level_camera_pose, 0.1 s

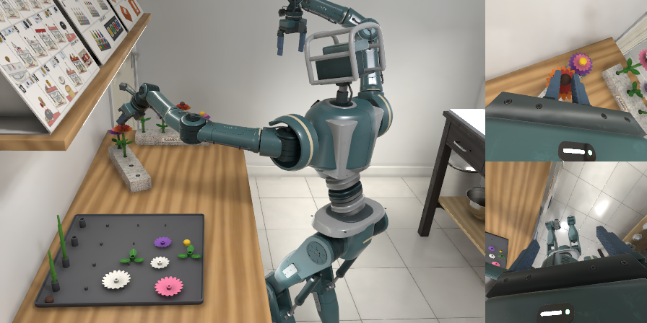R 208 415 1832, 0 100 0, 75 0 66, 110. L -449 688 1705, -61 70 37, 52 0 86, 21. Base. Camera 899, 2 45 89, 100 -4 0
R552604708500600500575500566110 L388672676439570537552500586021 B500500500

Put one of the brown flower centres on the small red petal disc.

L388673676439570537552500586000
